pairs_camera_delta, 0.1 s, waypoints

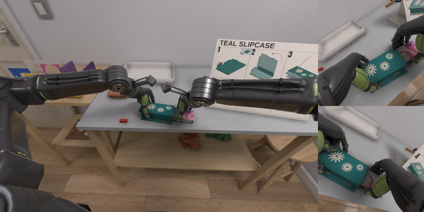R 89 32 551, -17 72 67, 16 -65 74, 52, tips 17 11 124, 21 79 125, 4 78 125, -13 78 122, -28 76 109. L -38 17 567, 24 82 52, -29 57 -77, 45, tips 18 -7 125, 15 -88 126, 6 -45 62, -10 -43 56, -22 -41 51. Base. Head 21 41. Camera 1208, 0 -75 -66

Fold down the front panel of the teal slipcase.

R: position x=+0 y=+0 z=+0 rotation rx=+0.0 ry=+0.0 rz=-0.1 grip=+3 thumb thumb_x=+0 thumb_y=-3 thumb_z=+0 index index_x=+0 index_y=+3 index_z=+0 middle middle_x=+0 middle_y=+3 middle_z=+0 ring ring_x=+0 ring_y=+3 ring_z=+0 little little_x=+0 little_y=+3 little_z=+0 | L: position x=+0 y=+2 z=+1 rotation rx=+0.3 ry=+0.2 rz=-0.1 grip=-11 thumb thumb_x=+0 thumb_y=+1 thumb_z=+0 index index_x=+0 index_y=-2 index_z=+0 middle middle_x=+0 middle_y=+1 middle_z=+1 ring ring_x=-1 ring_y=+0 ring_z=+0 little little_x=+0 little_y=+0 little_z=+0 | base forward=+0 left=+0 turn_left=+0.0 | head pan=-0.1 tilt=+0.0
